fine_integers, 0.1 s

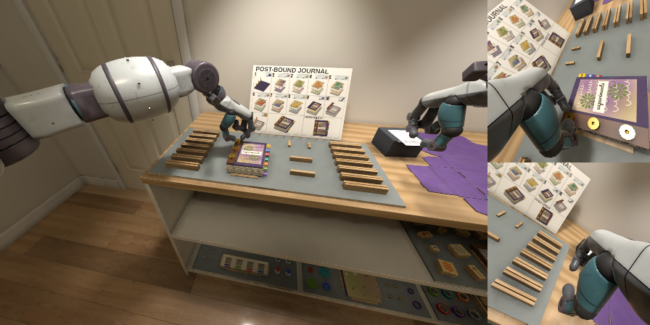R 741 -351 173, 0 0 -100, 100 0 0, 16, tips 24 33 133, 26 84 136, 9 54 93. L 845 147 66, -3 4 -100, -64 77 5, 8, tips 24 -37 133, 27 -75 136, 9 -56 78. Base. Camera 265 16 414, 78 15 -61, 18 -98 0
74064,-35140,17284,22257,22147,-29,1594,2411,3288,13338,2573,8399,13566,867,5445,9281,84469,14683,6620,10656,-29387,-828,795,2375,-3745,13302,2673,-7539,13577,886,-5620,7848,0,0,0

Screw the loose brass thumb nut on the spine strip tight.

74098,-35155,17218,22258,22146,-39,1601,2408,3294,13346,2574,8405,13562,868,5446,9294,84417,14709,6566,15330,-27237,-634,1259,2382,-3555,13304,2574,-8025,13576,886,-5470,8598,18,-13,2
